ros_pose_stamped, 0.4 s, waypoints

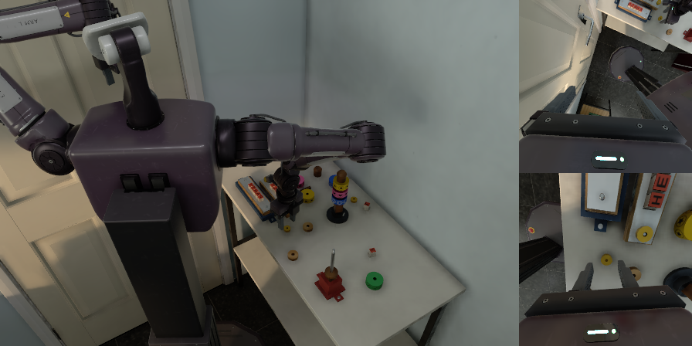R 286 -304 48, -1 1 -100, 68 -74 -1, 45. L 323 139 584, 0 0 -100, -70 -71 0, 110. Base. Camera -707 -281 1227, 72 4 -69, 1 -100 -5
right_pose: {position: {x: 0.2862, y: -0.3040, z: 0.0476}, orientation: {x: -0.932, y: -0.362, z: 0.001, w: 0.005}}
right_gripper: {position: 0.0451}
left_pose: {position: {x: 0.3232, y: 0.1389, z: 0.5843}, orientation: {x: 0.925, y: -0.381, z: -0.002, w: 0.000}}
left_gripper: {position: 0.1100}
base: {forward: 0.0000, left: 0.0000, turn_left: 0.000}

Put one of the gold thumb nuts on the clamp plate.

right_pose: {position: {x: 0.2881, y: -0.3040, z: 0.0159}, orientation: {x: -0.932, y: -0.362, z: 0.001, w: 0.005}}
left_pose: {position: {x: 0.3229, y: 0.1387, z: 0.5845}, orientation: {x: 0.925, y: -0.381, z: -0.002, w: 0.000}}
